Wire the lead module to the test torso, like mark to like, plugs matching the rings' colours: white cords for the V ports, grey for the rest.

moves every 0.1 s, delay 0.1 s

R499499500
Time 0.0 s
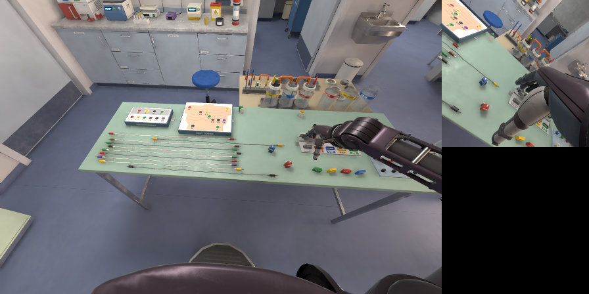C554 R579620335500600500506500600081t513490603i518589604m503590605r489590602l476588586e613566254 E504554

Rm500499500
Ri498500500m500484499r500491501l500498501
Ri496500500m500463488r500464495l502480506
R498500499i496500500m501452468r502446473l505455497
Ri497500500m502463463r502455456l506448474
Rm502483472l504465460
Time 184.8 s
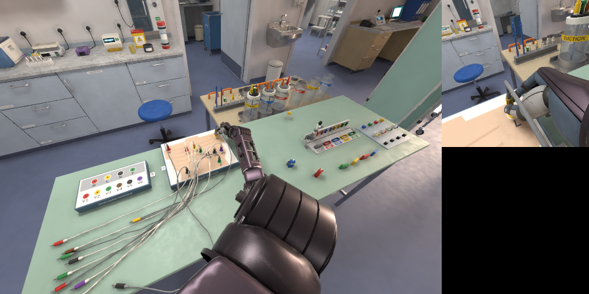C548 R493647405427565521529502596001t514530605i513549606m506538553r491536547l482535543e528622307 E444548

Rt500517493i503484493
Rt500519492i503481492
Rt500520491i504479491
Rt500521491i502478490
Rt503521491
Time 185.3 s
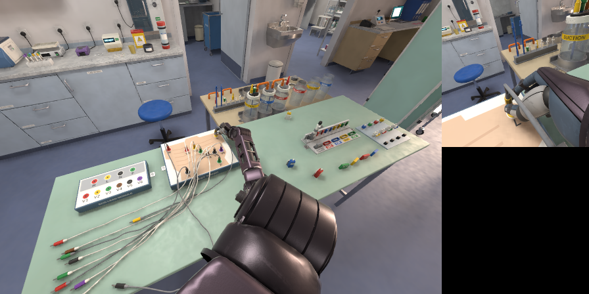C548 R493648405427565521529502596000t512531604i519549606m506538553r491536547l481535542e528622307 E444548

hold
hold
R499500499
R499497499
R499495499
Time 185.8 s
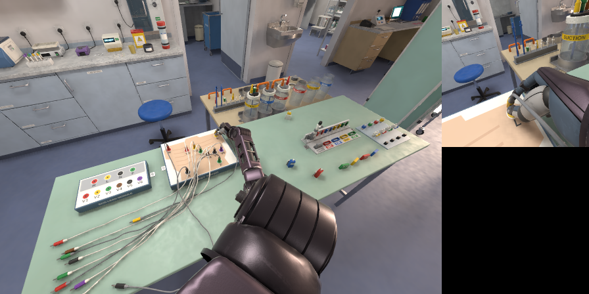C548 R493648405427565521529502596000t509531604i515548605m506538553r491536547l481535542e528622307 E444548

R500494499t506518493i502482492
Rt505511496i500488495
Rt505509497i501490496
hold
R499499499t503511497
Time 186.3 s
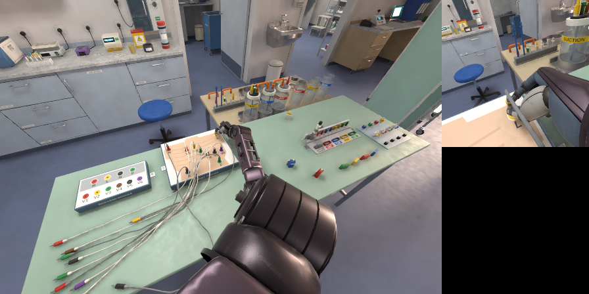C548 R493646405427565521529502596001t510530604i513548605m506538553r491536547l481535542e528622306 E444548

hold
hold
hold
R500500499496500497500
R500500500492500494500t501511497
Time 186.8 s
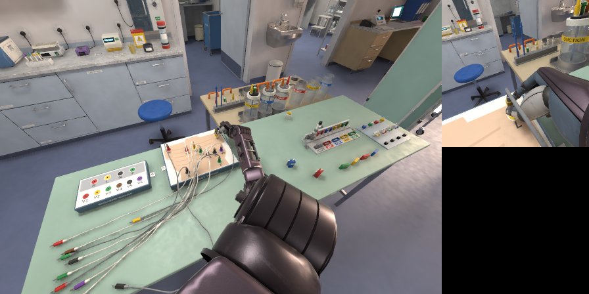C548 R493646405427565521529502596001t510530604i513549605m506538553r491536547l481535542e528622306 E444548

R500499501490500493500
R500499501491500493500
R500501500494500495500
R500503499
R500504499
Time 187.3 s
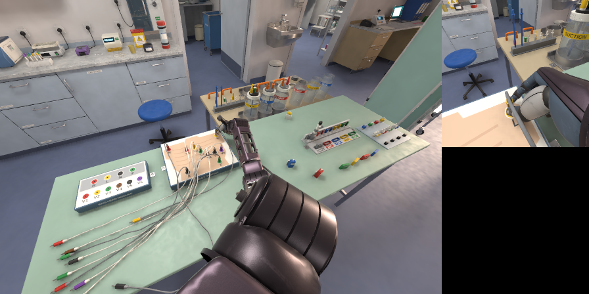C548 R494647405434575510529512595001t509530605i513548605m506538553r491536547l481535542e528618311 E444548

R499504499t501512495i502489496
R499504499t501515494i502487495
Rt501517493i503485494
Rt502519493i503483493
Rt502521492i503481492
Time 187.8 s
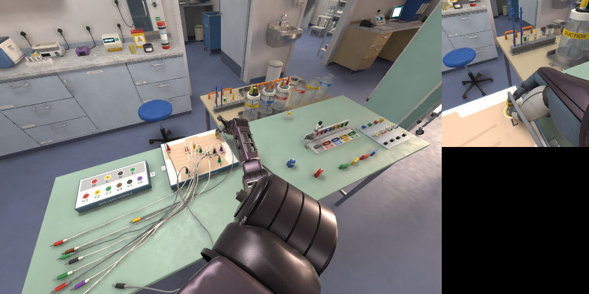C548 R494647406435575510529513595001t509530604i514548605m506538553r491536547l481535542e527618312 E444548

Rt504522491i502481491
Rt508521491i501484492
Rt508508497i501495497
Rt507506498i501496498
Rt505491506i498511507m500498510r500498508l501498508
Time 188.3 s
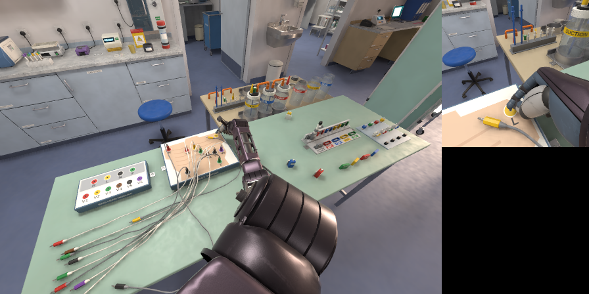C548 R494648405435575510529513595000t508545598i516533599m506538552r491536547l481535542e527618311 E444548

hold
Ri498508505
Rt506495502i499503501
Rt506498501i499500500m500500499r500500499l500500499
Ri500501500m500500497r500500498l500500498
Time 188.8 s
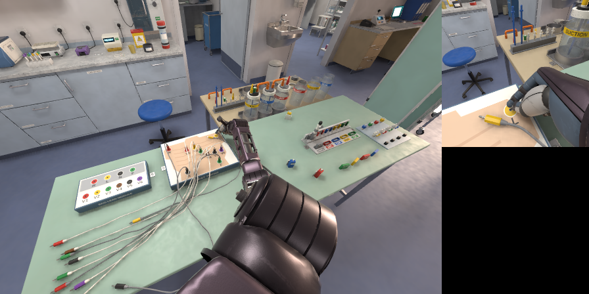C548 R494648405435575510529513595000t507541602i515537604m506536562r492534555l482533550e527618312 E444548

R499502499
R499504498i501502501m500500498r500500498l500500498
Rt505498501m500500498r500500498l500500498
Rt505498501r500501498
Ri500503501
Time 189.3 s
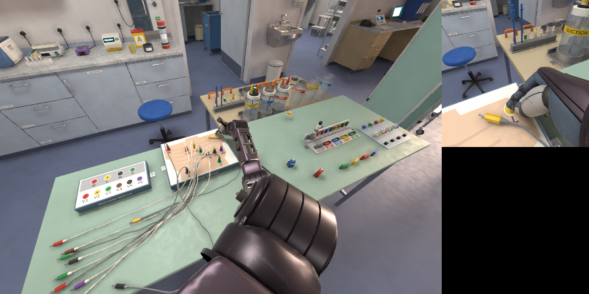C548 R494649405435575510529513595000t507541602i516537603m506536559r492534552l482533547e527618311 E444548

Rt504497502i500504502m500500501r500500501l501500501
hold
Rm500500502r500499502
Rt504500500i501501500l500500501
R500496499t503499500i501501501
R503487498t503494501i500506502m500500501r500500501
R507478498t502487502i499513503m500500502r500500502l500500501
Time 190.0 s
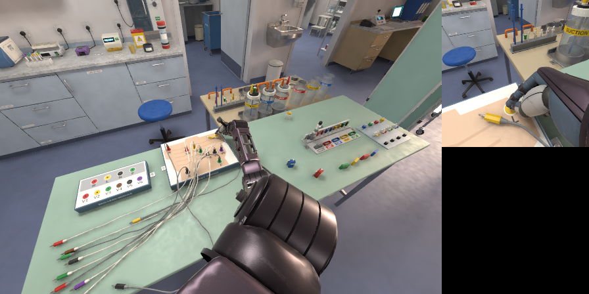C548 R494649405435575510529513595000t508541601i517537603m506536560r492534553l482533548e527618311 E444548

R509473498t502483502i499517503
R508473497i499516503m500500502l500500501
R507478497i499508501r500500501l500500501
R505484498t501497501
R502491499i498500499
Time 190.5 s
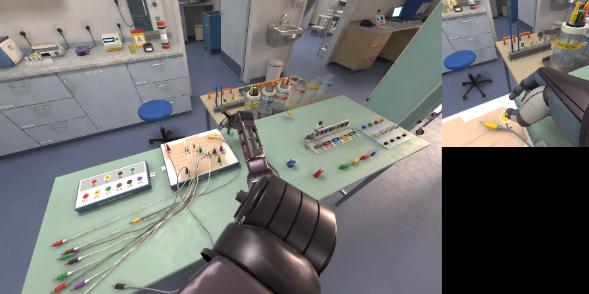C548 R498637404435575510530513595008t510525603i516554607m506536562r492534555l482533549e531617312 E444548

Rt502500501
hold
Rt501501500
R497501498500499498500i499501500
R490504496501498492500t501500500i499500500
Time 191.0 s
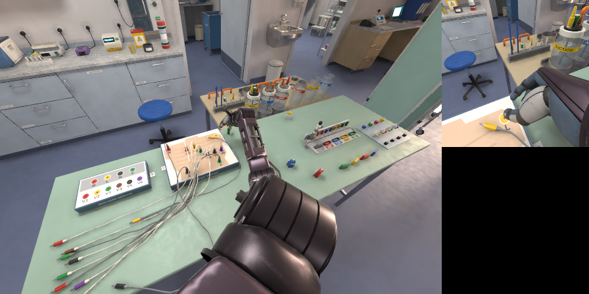C548 R498635404435575510529513595008t512524604i514554606m506536563r492534556l482533550e532616312 E444548

R482508495501497486500t501500500
R475512493501496483500
R472515493502495482500
R475518493502495483500
R482519495501496486500
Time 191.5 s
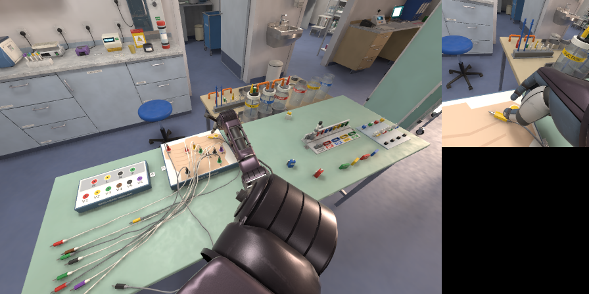C548 R488641401457590508525503597008t512524604i513554606m506536563r492534556l482533550e527617313 E444548

R490519497500498491500
R497517498
R500513498
R501509499
R500504499
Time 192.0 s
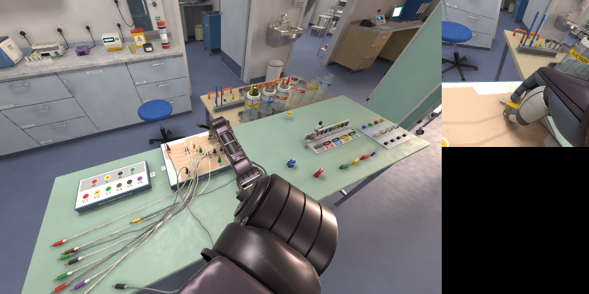C548 R485651400467594508522500597008t513524604i513553606m506536563r492534556l482533550e523618313 E444548

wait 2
Rt500504500i501494500
hold
Rt500504500i501493499
Rt500504500i501492499
Rt499500500i500495499
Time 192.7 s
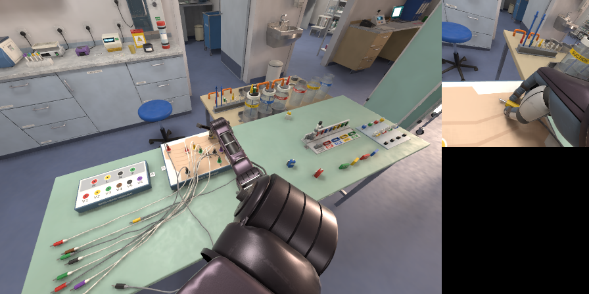C548 R485651401467594508522500597003t513527604i514550606m506536563r492534556l482533550e523618313 E444548

Rt500505499i500494498m500500499r500500499
Rt501509497i502489496m500500497r500500498l500500498
Rt501512496i502487495l501500498
R500500499i502488495m500500497r500500497
R500496499t501512496i502487495m500500497l501501498
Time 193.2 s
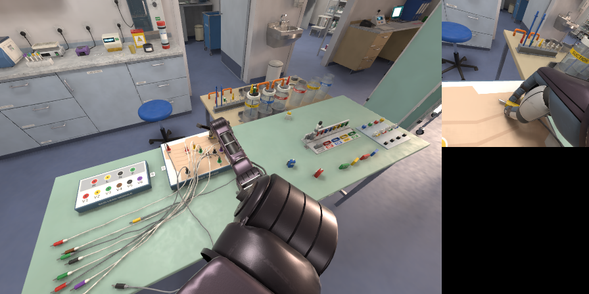C548 R485651401467594508522500597001t513528604i514547606m506536560r492534554l482533549e523618313 E444548

R500489499t501511497i502488496r500500498
R499481499t500508498i501492498m500500497r500500498l500500498
R499480499t500506498i500494498r500500498l500500498
R499488499t501506498i501494498
R500495499m500501499r500501499
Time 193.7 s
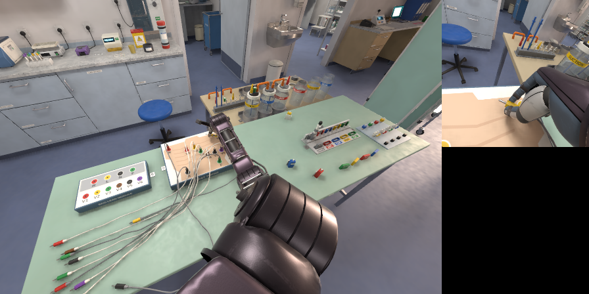C548 R485645400467594507522500597002t512528604i513548606m506536556r492534551l482534546e524617314 E444548

hold
hold
R505498499t501507498i501493498
R510497498t501508498i501492497r500501499
R514495498l500501499
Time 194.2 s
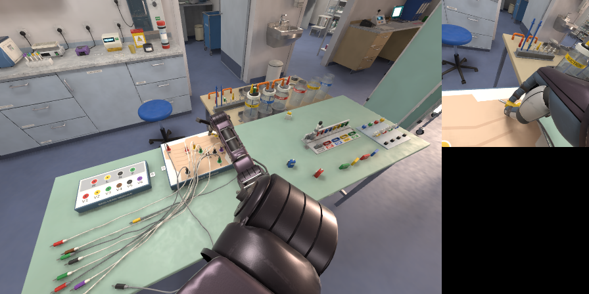C548 R486643400467594507522500597002t513528604i513548606m506537555r492534550l482534545e525617314 E444548

R515494498500502500500m500500499
R517494497500508500500t501509498
R519494497500515500500
R519494497500518500500
R520495497501520500500t501509497i502491497r499500499
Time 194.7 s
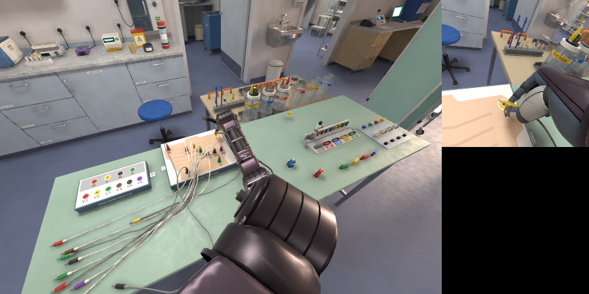C548 R495641400468594511533500594002t513528605i513547606m506537555r492535549l482535544e528618312 E444548

R521497496500520500500t501511496i502489496m500500499r499501499l500500499
R522498496500520500500t501509497i502491497
R521497498501519500500t501510497i501489497r500501499e480506495
R521499498500520499500t501509498i501491497m500500499e462508493
R520502496499520499500t501510497i501489496r500500499e460504495
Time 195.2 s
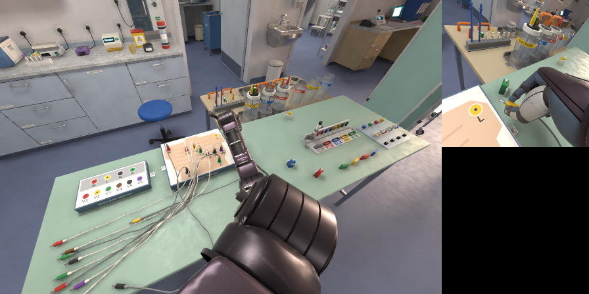C548 R508639399474594524568500574002t513528604i514548606m506537554r491536548l482535543e518621308 E444548

R520503496499520499500t502512496i502488495e468500497
R521503497500520499500t502514495i502487495e476498501
R521503497500520500500t502516494i503485494e477496503
R521503497500520500500t502517494i503484493e476493505
R521503497500520499500i503483493e476490506
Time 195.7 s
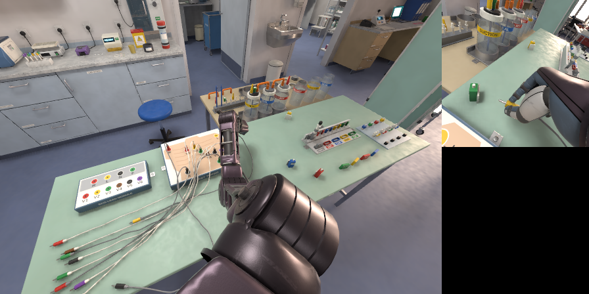C548 R519640398483594530588501547001t513529604i514547606m506537553r491536547l482535543e507621308 E444548

R520503497500520499500e478488509
R520504498500520499500t503516494e480486511
R521505498500519499500e483484513
R521505498500520500500e487482515
R520505497500520500500e491481516
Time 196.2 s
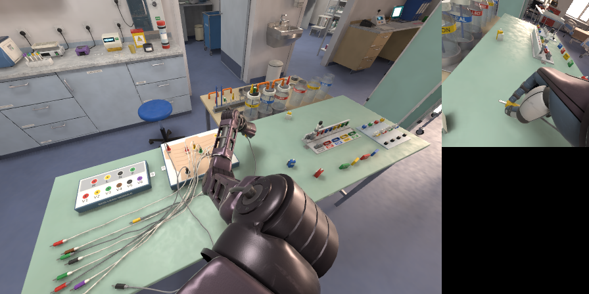C548 R531643397496594534599500512001t512529604i514547606m506537553r491536547l482535543e496614313 E444548

R520506497500520499500e495480518
R519508498500520499500e500480519
R517510498500519500500t503514495i502485494e505481519
R513511498500514500500t504516494i503483493e507485514
R508513498500508500500t503511496i502488495e508491509
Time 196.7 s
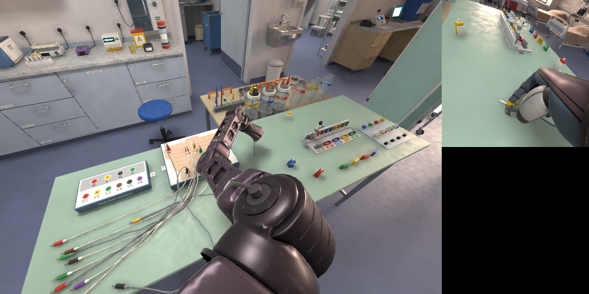C548 R542647396508594533597500475001t512529604i513547606m506537553r491536547l482535543e494604322 E444548

R504514498t502507498i501492498e508497505
R501514499
R500513499m500500501
R500511499i501492497r500500501
R500509498
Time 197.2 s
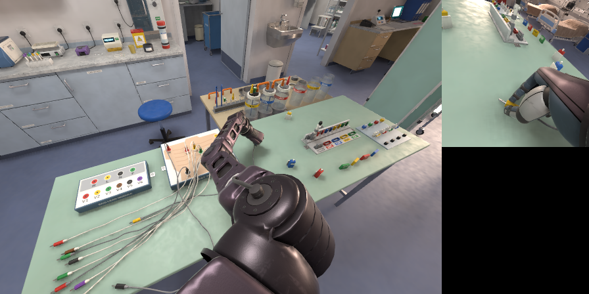C548 R544655396511594532595500468002t513528604i513548606m506537553r491536547l482535543e497603324 E444548

R500507498
R500505499
R500504499t501506498i501494498
Rt500502499i500498499
Rt500499500i500501500
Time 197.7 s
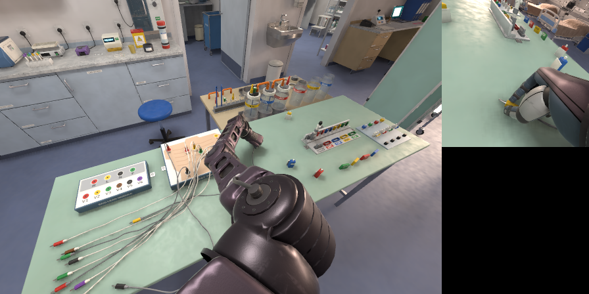C548 R544659396511594532595500468002t513528604i513548606m506537554r491536548l482535543e500604324 E444548

R499500499t500497500i500503500
Rt500495500i499505500
Rt500493500i499510500m500500503r500500501l500500501
Rt499493500i499511499r500498505l500498504
Rt499494500i499510499m499500504r500499504l500499504
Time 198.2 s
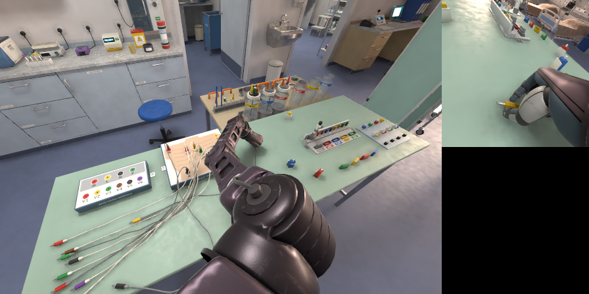C548 R544660396511594532595500468009t513523604i513551605m506537554r491536548l482535543e500604324 E444548

Rt499496500m499501503r500499502l500499502
Ri500500501m500500505r500500502l500500501
Ri500497501m500499503l501500501
Ri500496501m500499503
Rt500502500i501498500r500499502l501500503
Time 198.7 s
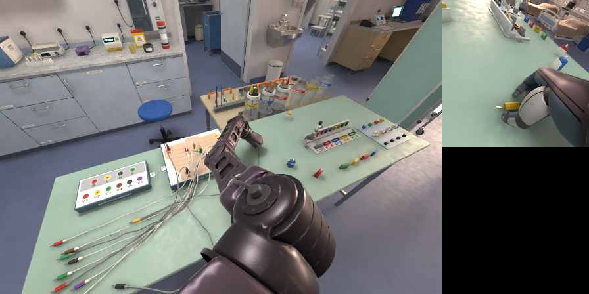C548 R544659396511594532595500468018t513518604i512560605m505537561r491534553l482533547e500604324 E444548

Rt500510499i501492498m500499500r500499501l500500502
Rt501516497i502486496m500500497r500500498l500500499
R500496499t501515496
R500490498t501513497i501489497m500500497
R500489498t500506499i500495499m500500497r500500498l501501498
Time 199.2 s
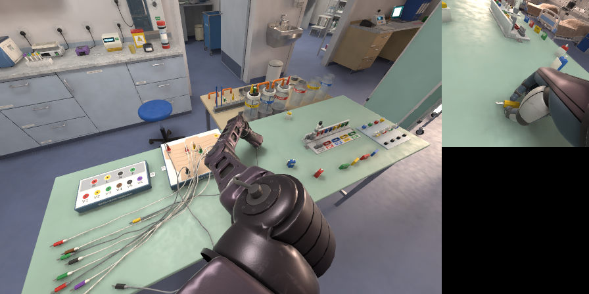C548 R544659396511594532595500468002t513529603i514549603m505536559r492534553l482533548e499604324 E444548

R500493499r500500498
R500495499t500505499i500496499m500500497r500500498l501501498
R500496499500499500500t499491503i498509503m500500503r500500502l500499502
R499496499499496499500
R500496499498492499500
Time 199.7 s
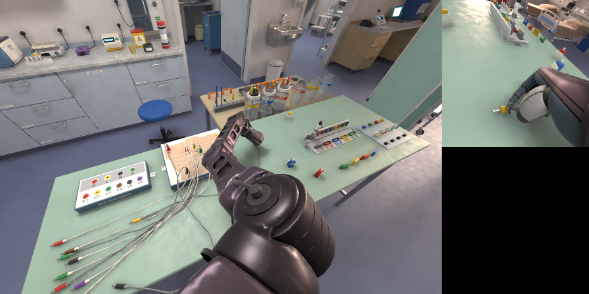C548 R544656396510594532595500469000t513534602i514545603m505536556r492534551l482534546e497603324 E444548

R501496499496487498500m500500502r500500502
R501495499494482497500i500501500m500500502r500500502l500500501
R500495499493477496500l500500501
R500495500492473495500m500500502r500500502l500500501
R500495500491470494500r500500501l500500501
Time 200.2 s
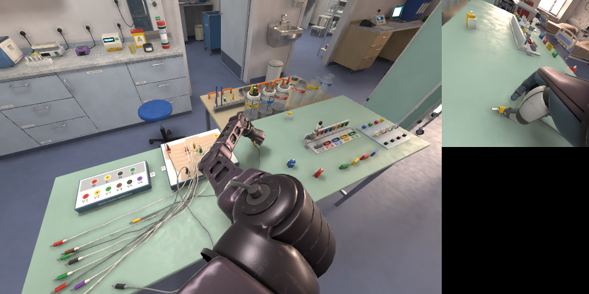C548 R544654396506596526600494496008t512525605i513554605m505536561r492534554l482533549e495606320 E444548

R500495500491468493500e496509490
R500495500492467492500
R499495499492468491500
R499495499492468490500
R499495499493468490500
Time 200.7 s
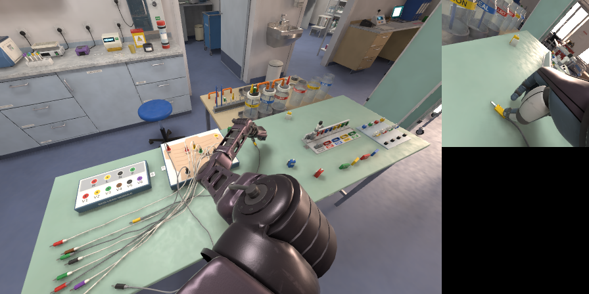C548 R544651396508599514583486553008t512525605i513554605m506536562r492534555l482533550e494612315 E444548

R499495499494467489500
R499496498494467488500
R498496498495468488500
R498496498496468488500
R498496498497468488500
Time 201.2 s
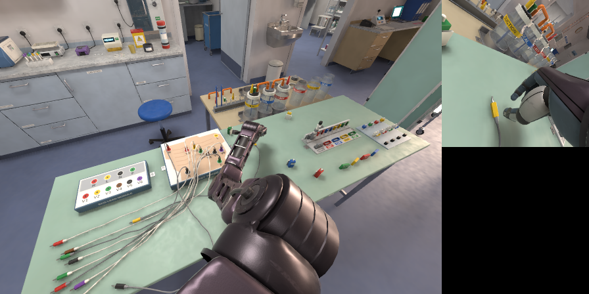C548 R544649396522597511535482592008t512525605i513554605m506536562r492534555l482533550e503620308 E444548

R498497497498468488500
R499498496499468487500
R499500496500468487500
R499501496501468487500
R499502497502469487500
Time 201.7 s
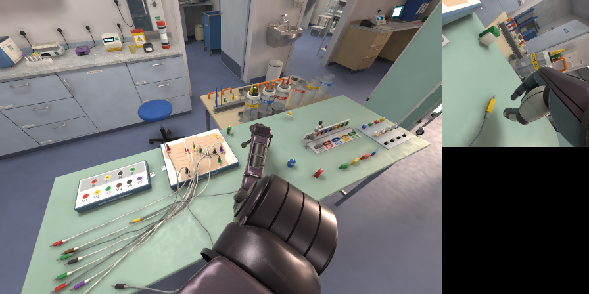C548 R543648395535590527467485593008t512525605i513554605m506536562r492534555l482533550e527627298 E444548

R500503497503468487500
R500504497505468487500
R500503497506470488500e537488494
R501503498505473489500
R501502499505477491500
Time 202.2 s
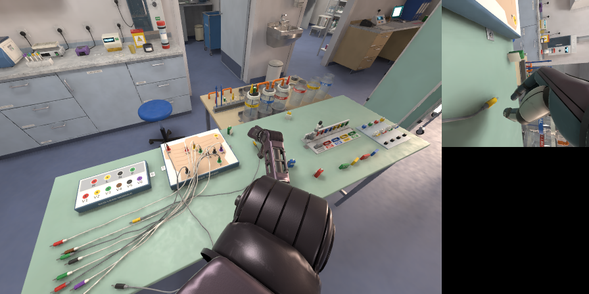C548 R543649395533579551422493562008t512525605i513554605m506536562r492534555l482533550e545623294 E444548

R500503499505480493500
R500502499504486495500
R500501499503491497500
R499501499501495498500
R499502499500498499500
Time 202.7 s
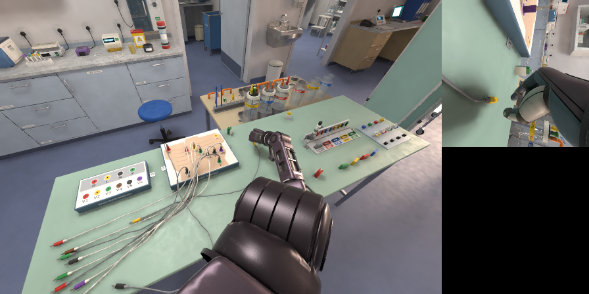C548 R543651395524571567406499534008t512525605i513554605m506536562r492534555l482533550e554618293 E444548

hold
hold
hold
hold
R499498499e501506501
Re502510501
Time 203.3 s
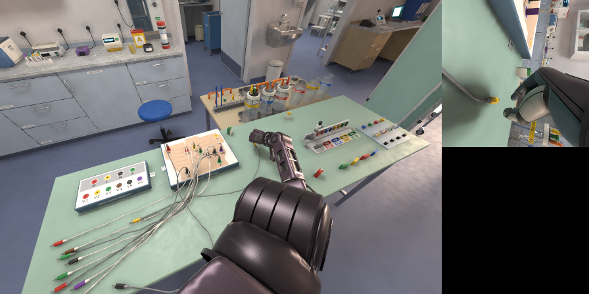C548 R543651395523571567405500532008t512525605i513554605m506536562r492534555l482533550e555618294 E444548

Re504512502
R499499500e504512502
Re504511502
R499500500e503508502
Re501504502
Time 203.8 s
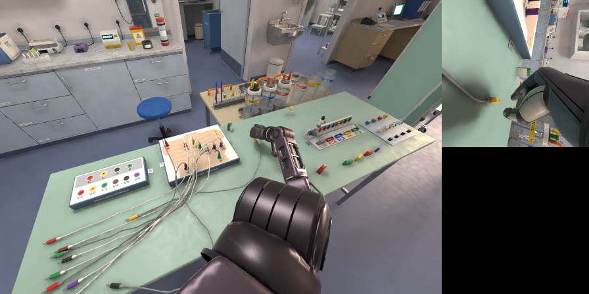C548 R543643395523571567405500532008t512525605i513554605m506536562r492534555l482533550e556616294 E444548

hold
hold
hold
R499500499500499500500
R499500499500494501500
R500500500500489501500
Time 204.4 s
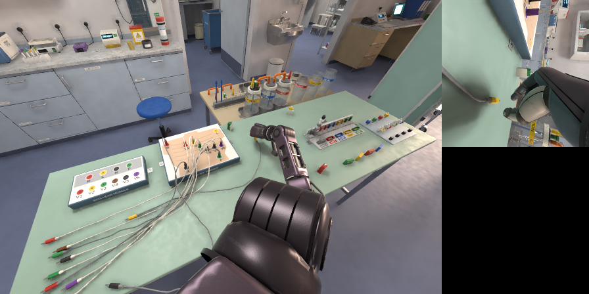C548 R543643395522571567405500531008t512525605i513554605m506536562r492534555l482533550e557617294 E444548

R501499501501485502500
R501499501501483502500
R501499501500482501500
R501500501500481500500
R500500501500481500500
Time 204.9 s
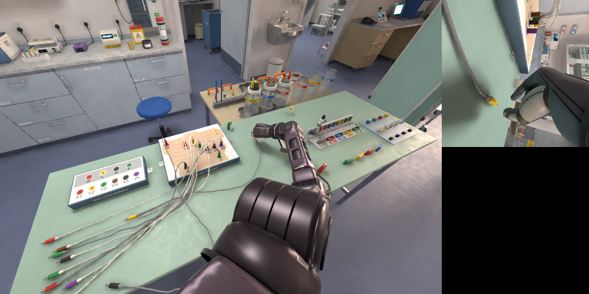C548 R543643395499571571400497501008t512525605i513554605m506536562r492534555l482533550e560611300 E444548

R500499501500482499500
R500499501500482497500e503477524
R500499501501484497500
R500499500500490498500e500483515
hold
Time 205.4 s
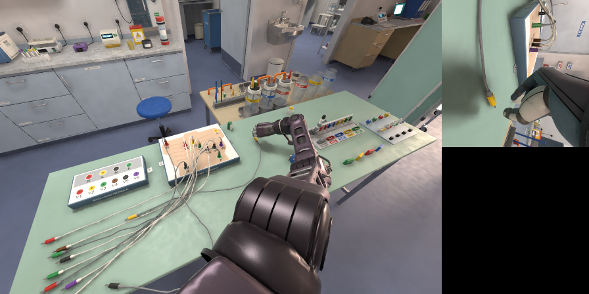C548 R543642396478570568405500470008t512525605i513554605m506536562r492534555l482533550e561601311 E444548

hold
hold
R500511500
R500522501e491496511
R500522501e490496512
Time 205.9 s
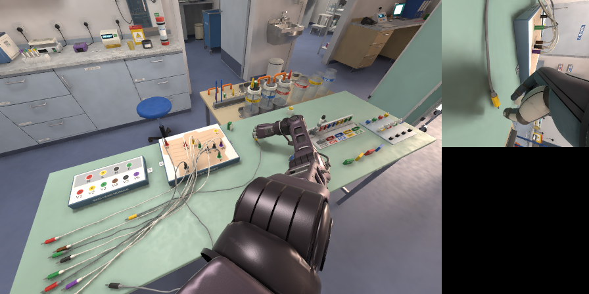C548 R543646396478571567405500469008t512525605i513554605m506536562r492534555l482533550e560600313 E444548

R500516499e491498510
hold
R499501499
hold
Rt501506500i501495500
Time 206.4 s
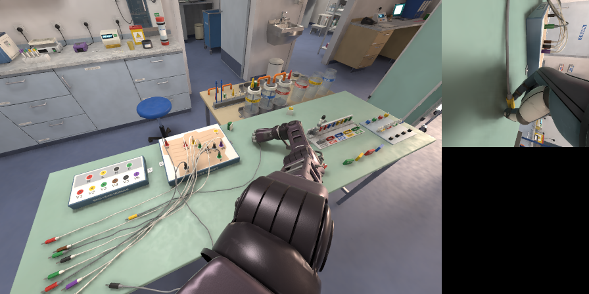C548 R544651397478571567405500469008t512525605i513554605m506536562r492534555l482533550e557599317 E444548

hold
Rt501506500
Rt501506500i501494500
Rt500502499i500497499
Rt501506498i501492498m500500499r500500499
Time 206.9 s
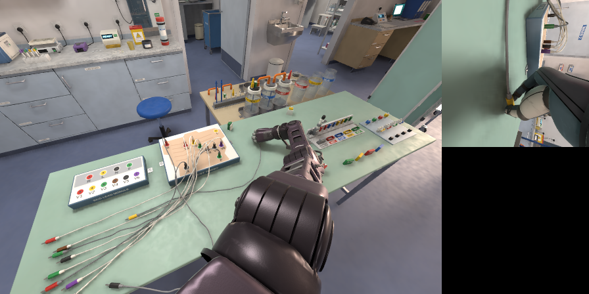C548 R544651397478571567405500469001t512530605i513552606m506536562r492534555l482533550e557599317 E444548

Rt501511496i502488496m500500497r500500497l501500498
Ri502488496
R499498498t501511496i502487495m500500497
R499492498i502487496m500500497r500500498l501500498
R499484499t501510497i502490497r500500498
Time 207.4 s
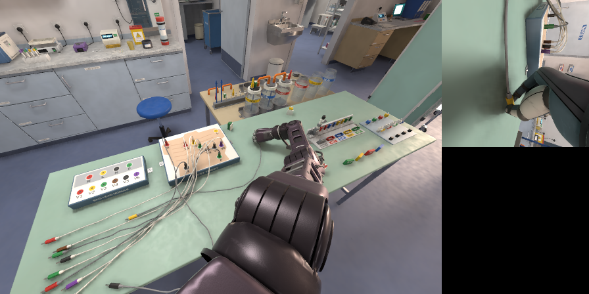C548 R544651396478571567405500469000t512531605i513550605m506536559r492534553l482533548e557599316 E444548

R498477499t501507498i501494498m500500497r500500498l500500498
R498479498501499500500t501506498i501494498r500500498
R498488498m500501499r500501499l500501499e506495499
R498497499500500500500e502496501
Re500498502
